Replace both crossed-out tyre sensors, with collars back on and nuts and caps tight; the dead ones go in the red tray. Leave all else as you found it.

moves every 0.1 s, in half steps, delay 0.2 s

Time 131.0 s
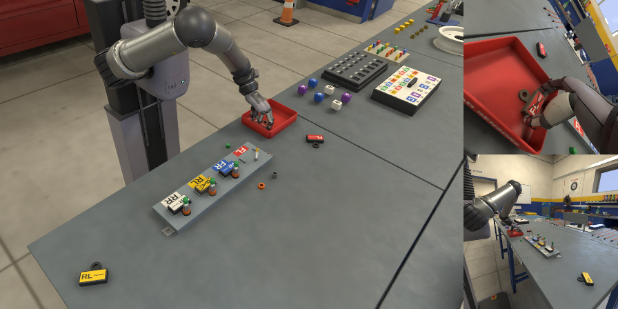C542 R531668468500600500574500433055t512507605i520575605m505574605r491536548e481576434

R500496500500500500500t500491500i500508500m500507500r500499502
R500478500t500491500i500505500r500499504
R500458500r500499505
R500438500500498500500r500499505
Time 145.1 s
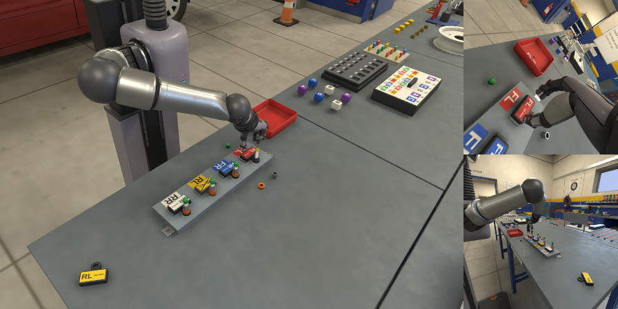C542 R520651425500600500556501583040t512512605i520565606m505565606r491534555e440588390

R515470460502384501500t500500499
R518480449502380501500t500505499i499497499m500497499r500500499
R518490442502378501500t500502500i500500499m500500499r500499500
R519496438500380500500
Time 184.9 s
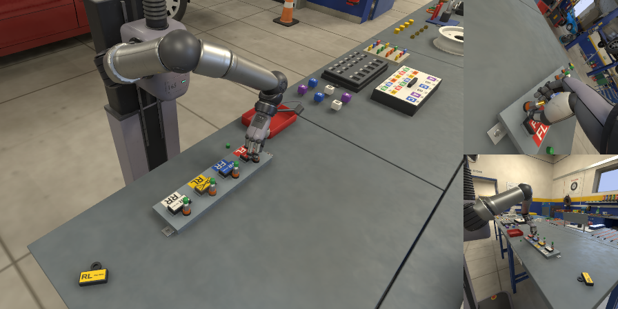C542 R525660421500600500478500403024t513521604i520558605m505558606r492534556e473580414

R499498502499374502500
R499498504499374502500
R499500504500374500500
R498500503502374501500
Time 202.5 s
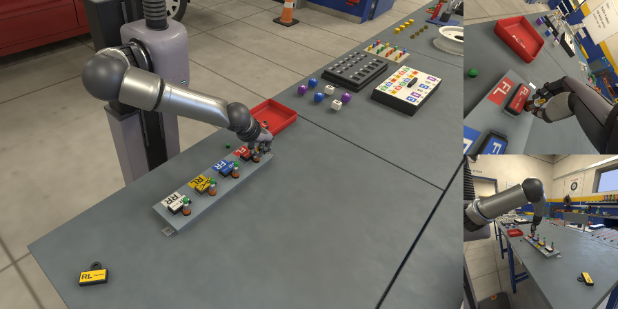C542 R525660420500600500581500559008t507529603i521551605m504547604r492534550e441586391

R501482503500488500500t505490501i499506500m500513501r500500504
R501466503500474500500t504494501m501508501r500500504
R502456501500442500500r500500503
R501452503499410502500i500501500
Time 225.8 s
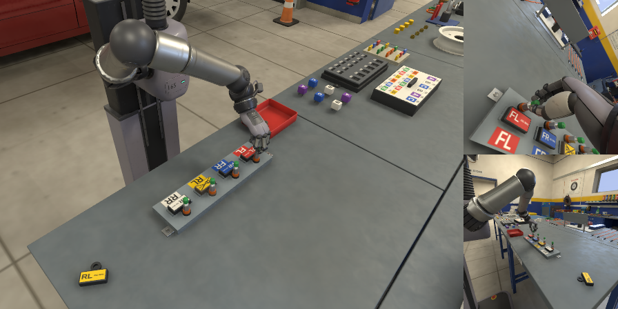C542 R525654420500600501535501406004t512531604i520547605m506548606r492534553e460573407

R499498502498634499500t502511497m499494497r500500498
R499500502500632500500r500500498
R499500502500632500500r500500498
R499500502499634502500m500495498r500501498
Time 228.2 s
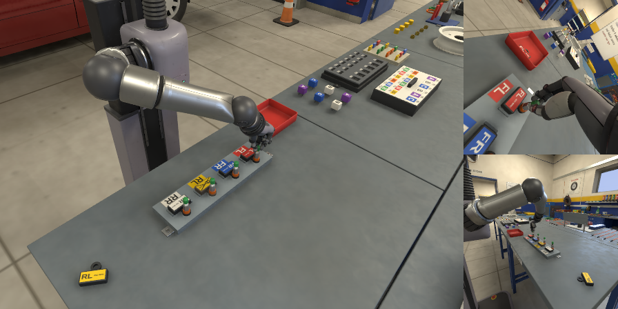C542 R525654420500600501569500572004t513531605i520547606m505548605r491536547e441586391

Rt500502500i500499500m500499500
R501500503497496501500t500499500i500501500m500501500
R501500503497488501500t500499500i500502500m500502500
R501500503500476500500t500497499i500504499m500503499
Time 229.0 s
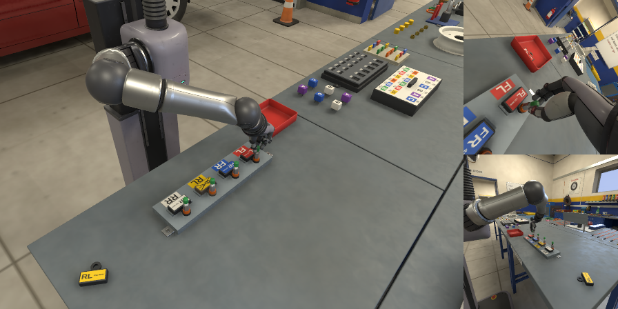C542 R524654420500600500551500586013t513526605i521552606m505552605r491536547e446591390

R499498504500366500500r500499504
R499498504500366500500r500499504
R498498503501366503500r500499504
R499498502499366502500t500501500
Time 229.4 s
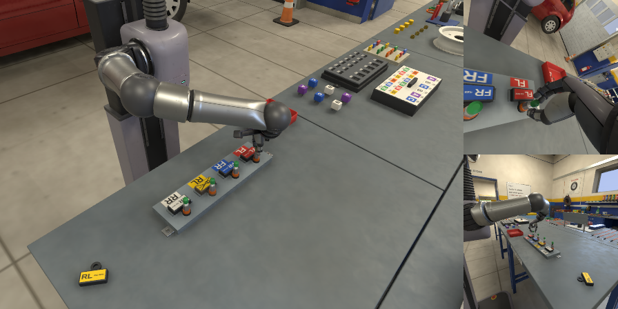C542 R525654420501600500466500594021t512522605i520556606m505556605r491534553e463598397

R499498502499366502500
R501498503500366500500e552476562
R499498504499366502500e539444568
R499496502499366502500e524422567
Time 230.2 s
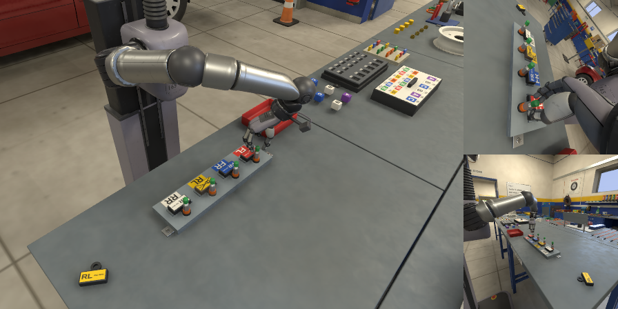C542 R525654421500600500408500461021t513523605i520556606m505556605r491534555e478586417

R497498501502366501500
R499498502502368501500
R499498502500368500500
R501498503500366500500
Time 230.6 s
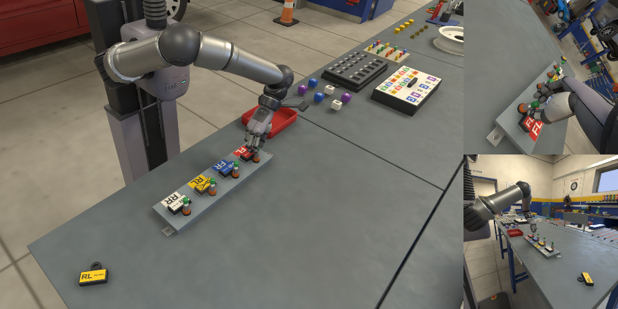C542 R525654420500600500456500410021t513523605i520556606m505556605r491534555e471576416

R499498504500366500500
R498498503500366500500
R498500503500368500500
R499500502500374500500
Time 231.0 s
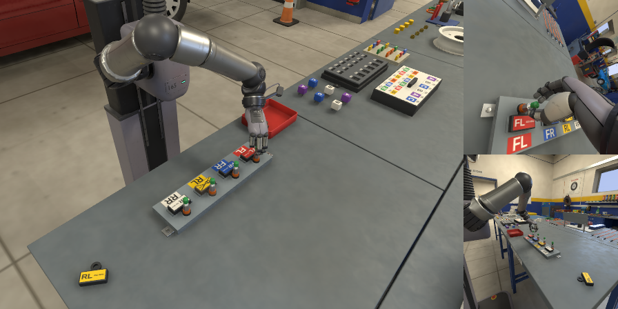C542 R525654421500600500535500406021t513523605i520556606m505556605r491534555e458572407

R499498502498412499500
R501498503498454499500
hold
hold
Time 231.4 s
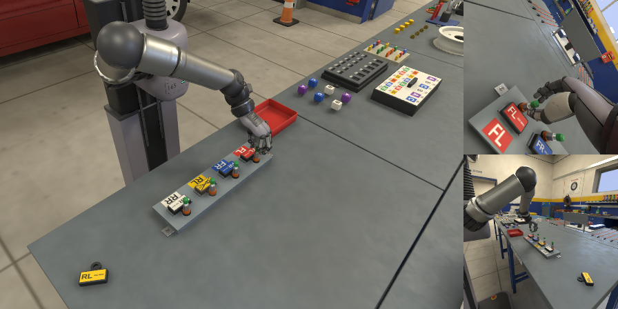C542 R524654420500600500585500448021t513523605i520556606m505556605r491534555e446574399

hold
R500498500t500505500i500494500m500496500
R500498500500504500500t500506500i500493500m500495500
Rt500506500i500493499
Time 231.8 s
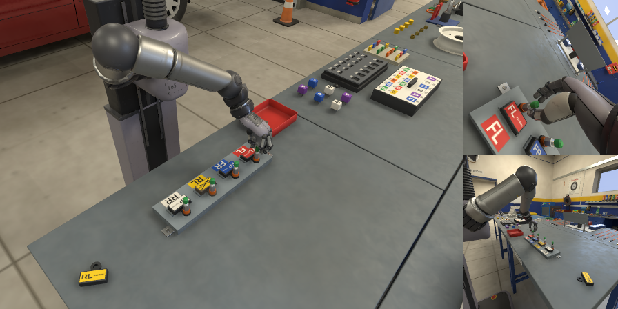C542 R525654421500600500587500451020t513523605i520556606m505556605r491534555e446574399

R501500503500504500500t500506500i500493499m500495500
R501500503500504500500t500506500i500494500m500495500
R501500503500506500500t500500499i500499500m500495500
R500500500500508500500m500495500
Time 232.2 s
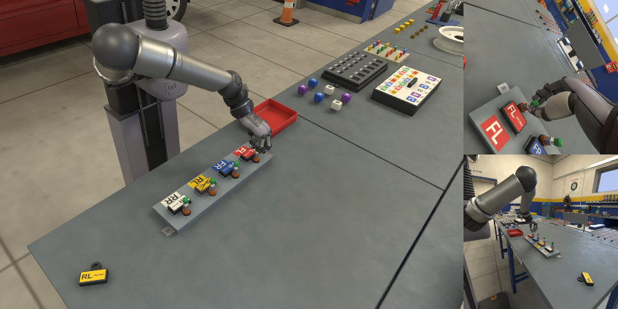C542 R525654421500600500586500449008t512529605i520548606m505550605r491534555e446574399

R500500500500516500500t501507498i499496498m500499499
R500500500500552500500t501513497i499494498m500499498r500500498
R501498503500592500500
R502498504500620500500t501510498m500498499r500500497
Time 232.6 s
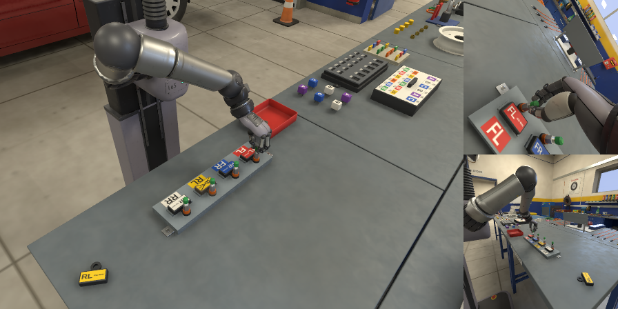C542 R524654420500600500579500438005t512530605i520547606m505548605r491534555e449573401

R502500504499630502500i499494498m500496498
R501500503499632502500t503509497i499493498m500494498r500500498
R499500502497634501500t504511497i498493498r500500498
R499500502498634499500t504511496r500500498
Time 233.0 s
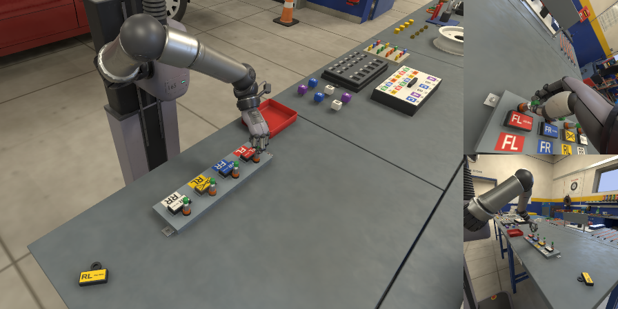C542 R525654421500600501515501401004t511531605i521547606m505549605r491534552e464573411

R499500502498634499500r500500498
R499500502500634500500t503512496r500501498
R499500502499632502500
R499500502499632502500r500501498
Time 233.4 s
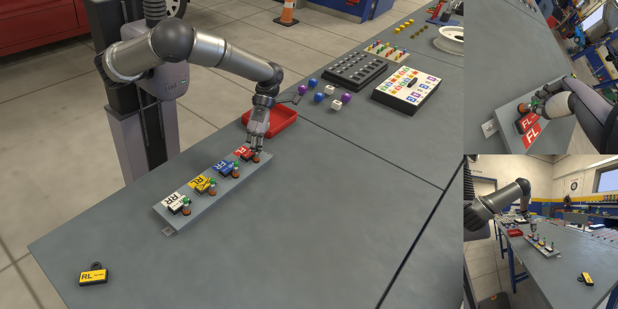C542 R525654421500600500447500416004t512531605i520547606m505548605r491534550e475579418

R499500502500632500500
R500500500500634500500
R500498500500634500500r500501499
R499498502500634500500
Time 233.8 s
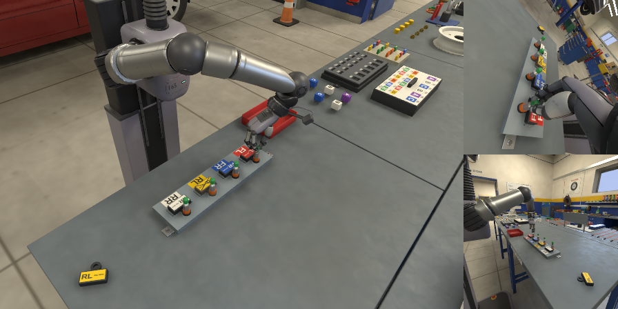C542 R525654421500600500400500491004t512531605i520547606m505548605r491535548e479588417

R499500502500634500500e464516444
R499500502500634500500e442524422
R499500502499634502500e424538406
R499500502500634500500e404542403
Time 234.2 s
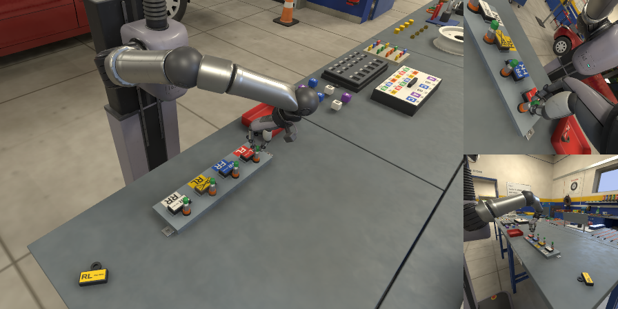C542 R525654421500600500425500566004t512531605i520547606m505548605r491536547e474591408

R499498502500634500500e396530414
R501498503500634500500
R501498503500634500500
R501498503500634500500
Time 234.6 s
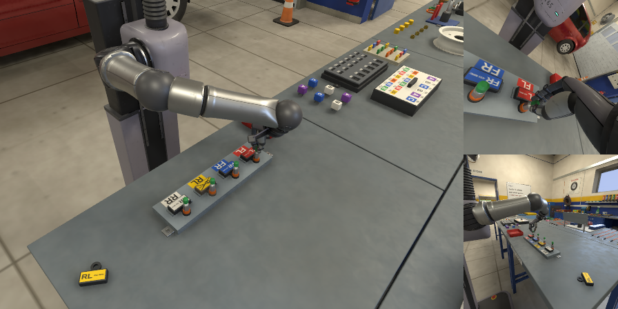C542 R525654420500600499496501600004t512531605i520547606m505548605r491536547e457596393

R501500503501628498500
R501498503501590498500
hold
Rt505511496m500494497
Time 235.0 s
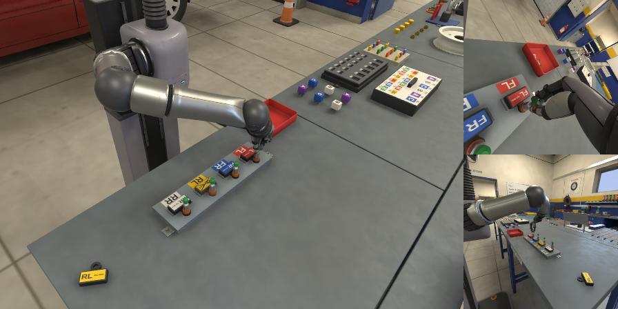C542 R525654420499600499560501580004t511531605i520547606m505548605r491536547e442588390

hold
hold
R501500503500498500500t504509498i499495498m499496498
R501500503500496500500t501503499i500498499m500499499
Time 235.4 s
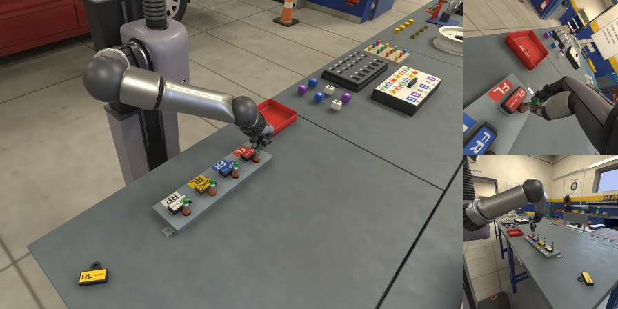C542 R525654420500600500569500572004t511531605i520546606m506548605r491536547e442586391

R501500503500490500500t500499500i500501500m500501500
R501498503500478500500t500498500i500503500m500502500
R502498501500450500500t500497500i500504500m500503500
R502498501500420500500t500496500i500505500m500505500
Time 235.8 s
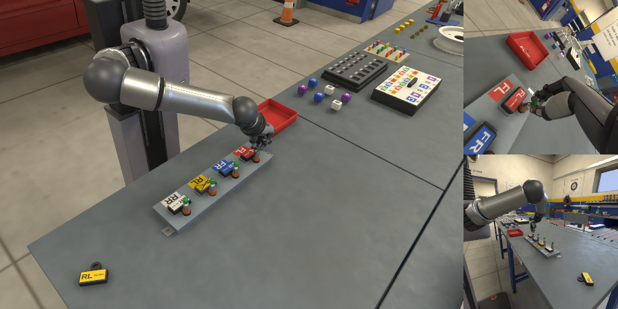C542 R525654421500600500565500576007t510529605i520547606m505549605r491536547e442588390

R502500501500400500500t501494500i499509500m500507500r500499504
R501500503500392500500t502495500i499507500m500505500
R501498503500392500500t502497500i500504500r500499504
R499496504500398500500r500499504
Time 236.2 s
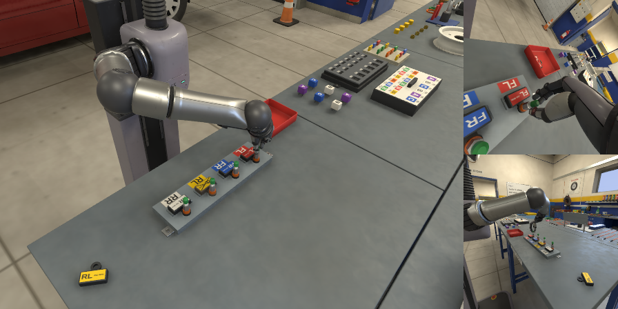C542 R525654420500600500525500597018t511524605i520554606m505555605r491535549e452596391

R499496504500428500500r500499504
R499498504500462500500
hold
hold
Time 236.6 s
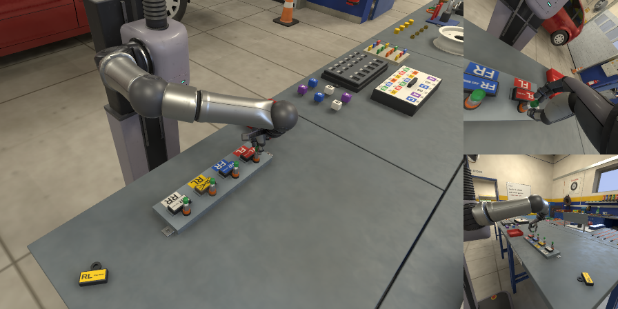C542 R525654421500600500471500596022t512522605i520556606m505557605r491534554e462599396

hold
R499498502500502500500t500505500i500494500m500496500
Rt500506500m500495500
R499498502500504500500t500506500i500493500m500495500
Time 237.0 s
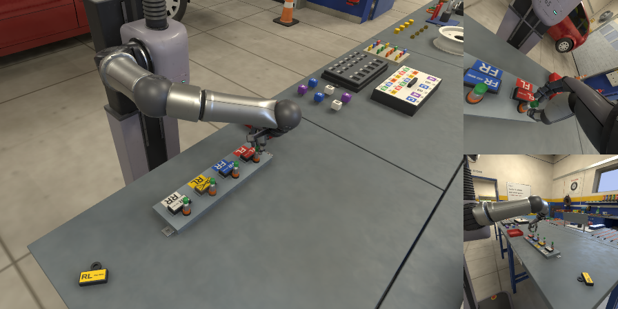C542 R525654421500600500469500595017t512524605i520554606m505555605r491534555e463599396

Rt500506500i500493500m500495500
R499500502500504500500t500505500i500493500m500495500
R501500503500506500500t500502500i500493499m500495500
R501500503500508500500t500500499i499498499m500495500
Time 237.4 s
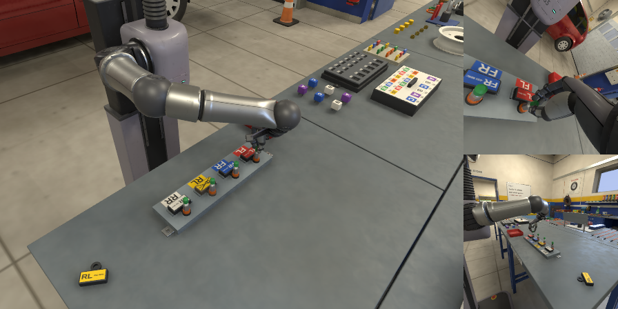C542 R525654421500600500471500596006t512529605i521547607m505549605r491534555e462599396

R502500501500514500500t501506498i499496498m500499499
R500500500500544500500t501512496i498495498m500498498r500500499
R499500502500576500500t502517495i498492498m499497498r500500497
R499498502500600500500m499495497
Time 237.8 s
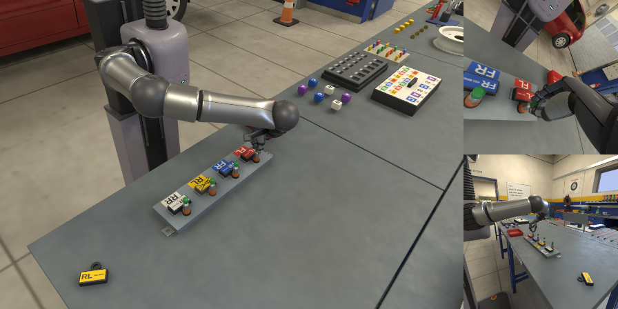C542 R525654420500600500487500599004t511530604i521546606m506548605r491534554e460598394

R499498502500608500500t503514496i498492497
R501498503500612500500t505511496i498494497r500500498
R501500503500606500500t506509498i499495498m500494498r500500498
R501498503501574498500t508509498r500500498
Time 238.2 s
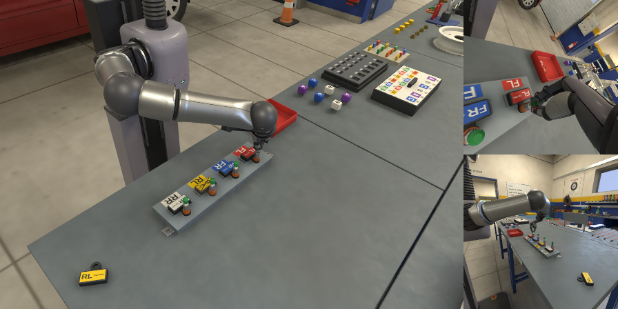C542 R525654420499600499542501591002t508532604i520544606m505549605r491534552e447592390

R501498503501538498500i499497499m500493497r500501498
Rr500501498
hold
Rt505511496m500491496r500501498
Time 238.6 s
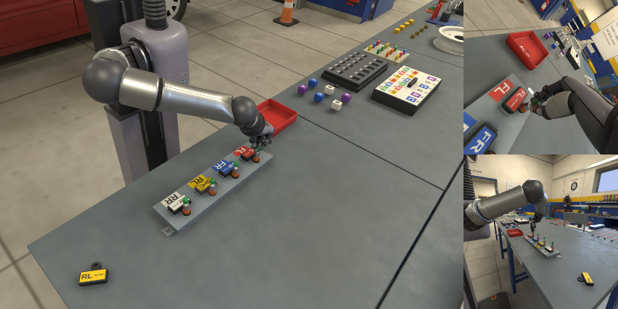C542 R524654420500600500569500572002t511531605i520542605m505550606r491535549e441587390

Rt504509497m500493497
Rt501503499i500499500m500498499r500500501
Rt500499500i500501500m500501500
Rt500498500i500502500m500502500
Rt501497500i500504500m500503500
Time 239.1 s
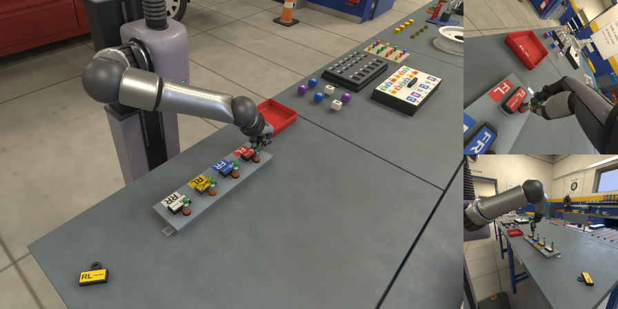C542 R524654420500600500569500572003t510531605i520543605m505551606r491535549e441587390

Rt501496500i500505500m500504500
Rt501489500i501517500m500512499r500499503
Rt501488500i500519500m500512499r500499504
Rt501490500i500514500m500506499r500499504
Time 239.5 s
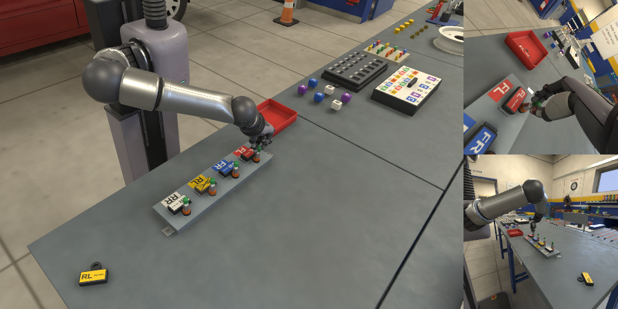C542 R525654420500600500569500572015t511526605i520549605m505557606r491535550e441587390

Rt501495500i499506500m500501500r500500503
Rr500500503
hold
hold
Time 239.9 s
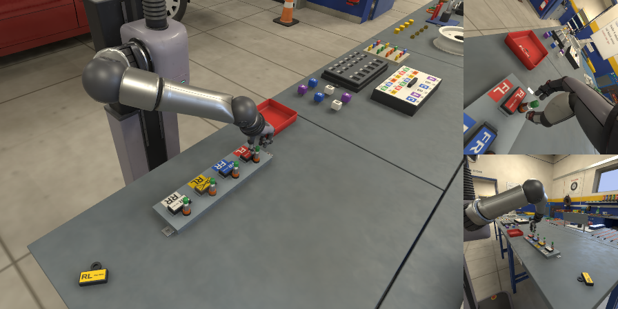C542 R525654420500600500569500572034t512516605i520563605m505563605r491534554e441587390

hold
R501500503500498500500t501504500i500496500m500496500
Ri500499500m500498499
Rt501509499i500497500m500496499r500500498
Rt500501500i500500501m500499500r501500500
R501498503t500505499i500497500m500497500r500500499
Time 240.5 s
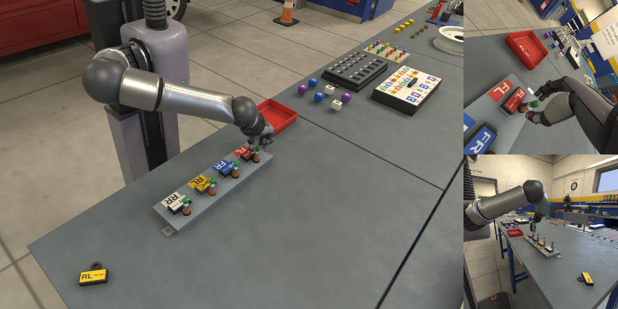C542 R525654420500600500569500573028t513520605i520561605m505560605r491534555e441587390

R501496503t500498500i500498500m500499501r500500501
R501480503500502500500
R499460502500508500500
R491442492500518500500
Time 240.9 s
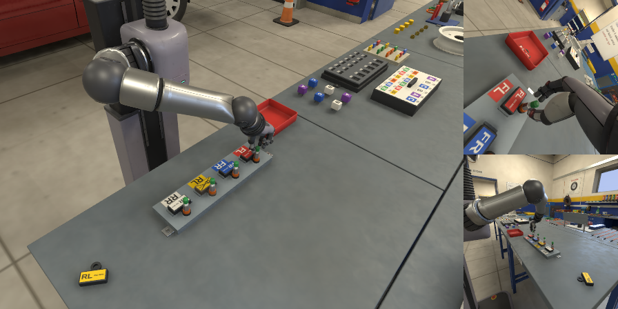C542 R525652420500600500569500572025t513521604i520559605m505559605r491534555e441587390

R479438478500526500500
R459450457500532500500
R441468438500536500500
R427482423500536500500
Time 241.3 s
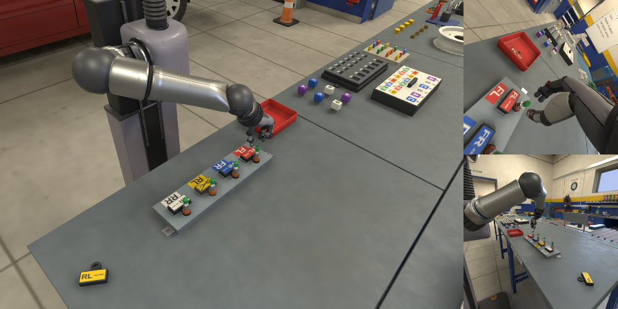C542 R520643415500600500580500560025t513521604i520559605m505559606r491534555e434581391

R421492417499536502500
R420498416499534502500
R421500414499534502500
R424508419500534500500
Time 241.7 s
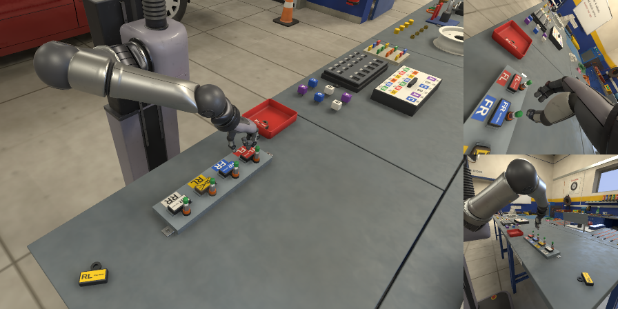C542 R508642402500600500590500544025t513520604i520559605m505559606r491534555e416581391

R432518429500534500500e422538505
R452528450499526502500
R471534468499516502500
R487524487
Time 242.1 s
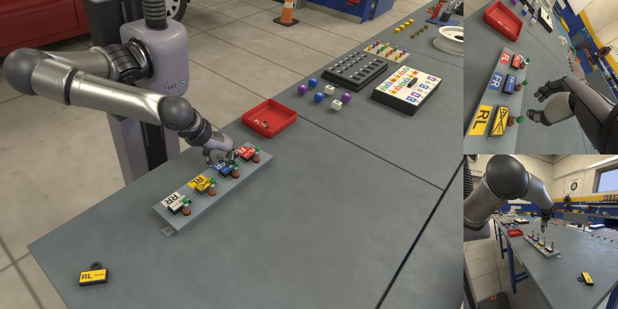C542 R495645389500600500597500524025t513520604i520559605m505559606r491534555e402587392

hold
hold
R502500501
hold
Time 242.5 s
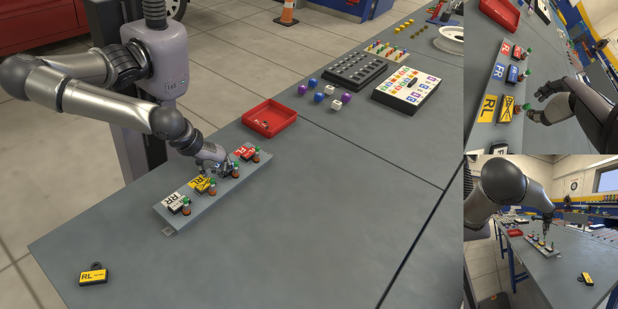C542 R494648387500600500597500523025t513520604i520559605m505559606r491534555e400588392

hold
R501506503
R502514504
R502522504
R501526503
R501524503
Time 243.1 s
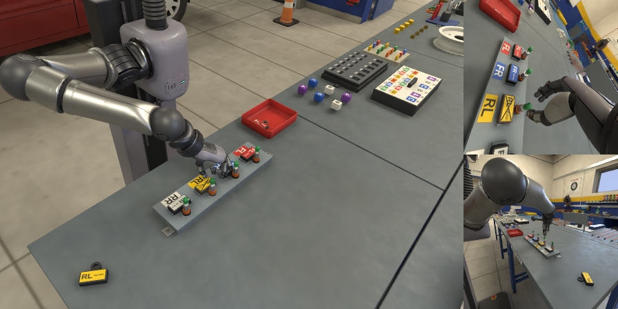C542 R494650388500600500597500523025t513520604i520559605m505559606r491534555e401589392

R501520503
hold
R502504501
hold
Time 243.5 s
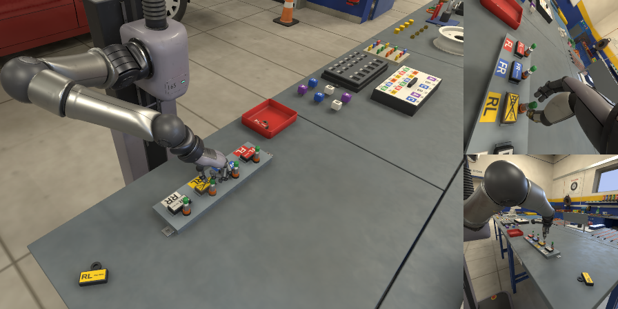C542 R494654388500600500597500523025t513520604i520559605m505559606r491534555e402589391

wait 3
Rt500503500i500496500m500495500
Rt500504500i500495500
Ri500495500m500494500
Rt500504500i500495500m500494500
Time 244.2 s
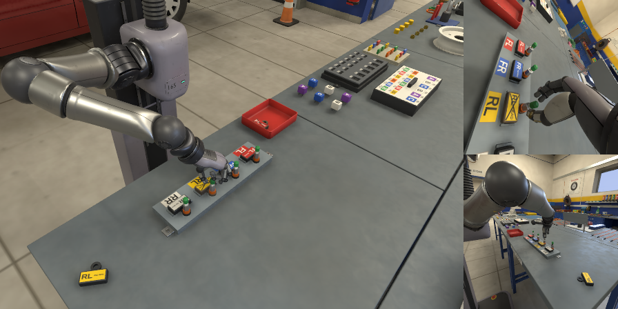C542 R494654388500600500597500523022t513522604i520557605m505556606r491534555e402589391

Ri500495500m500494500
Rt500503500i500495500m500494500
Rt500504500i500495500m500494500
Ri500494500m500494500
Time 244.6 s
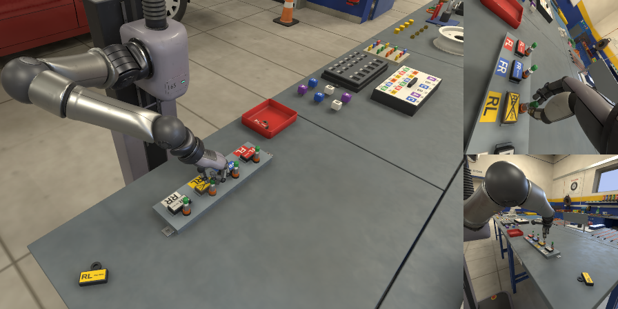C542 R494654388500600500597500523011t513526604i520551605m505549606r491534555e402589391

Rt500499500i500494500m500499499
Rt500503499i500498499m500497498
Rt500509497i499498498m500496497r500500499
Rt501512497i499498498m500495498r500500497
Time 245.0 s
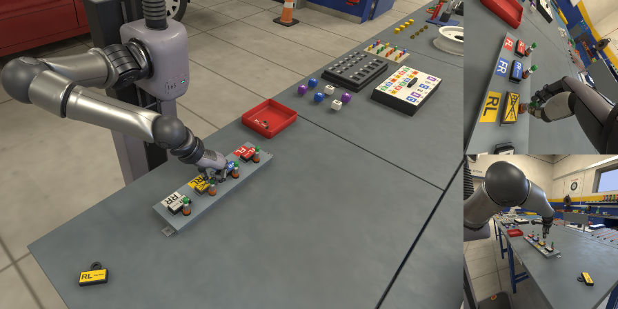C542 R494654388500600500597500523007t513526605i520545606m505546606r491534555e402589391

R501500503500494500500t501510497
R501500503500460500500i499496499m499495498
R502500501500422500500r500500498
R500500500500390500500i499495498m499494497r500500498
